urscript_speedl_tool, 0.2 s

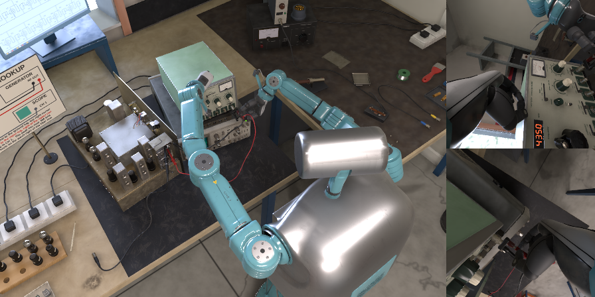R 9 1199 1064, -89 31 -34, 31 95 7, 0, tips 17 37 106, 19 54 108, 7 45 63. L -136 1051 1103, -28 78 56, -55 34 -76, 0, tips 16 -40 105, 20 -51 107, 6 -43 69. Base. Camera 1389, -4 80 60, 100 5 0

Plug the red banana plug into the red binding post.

speedl(in_tool([0.015, -0.006, 0.003, 0.00, 0.00, 0.00]), a=5) # right
rq_move(254) # right
set_thumb([0.000, 0.000, 0.000]) # right
set_index([0.000, 0.000, 0.000]) # right
set_middle([0.000, 0.000, 0.000]) # right
speedl(in_tool([0.000, 0.000, 0.000, 0.00, 0.00, 0.00]), a=5) # left
rq_move(255) # left
set_thumb([0.000, 0.000, 0.000]) # left
set_index([0.000, 0.000, 0.000]) # left
set_middle([0.000, 0.000, 0.000]) # left
set_base([0.000, 0.000, 0.00])
